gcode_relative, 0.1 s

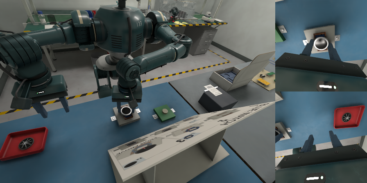R 426 -368 122, 0 1 -100, 0 -100 -1, 53. L 443 -125 39, 0 0 -100, -38 -93 0, 48. Base. Camera 753 -258 470, -63 36 -69, 42 90 9

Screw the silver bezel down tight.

T2 G91 G1 X0.0 Y0.0 Z0.0 A0.1 B-0.2 C-10.7 S30.3
